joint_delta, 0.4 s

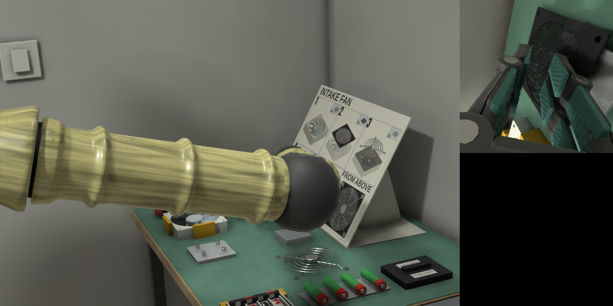R joints 73 23 88 76 -66 -27 -134, 897 158 47, 23 81 -54, -16 -52 -84, 22. Torso joints 677. Base. Camera -108 -1119 631, 56 78 -28, 80 -60 -6

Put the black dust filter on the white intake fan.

R533560435617452564585500 B500500500
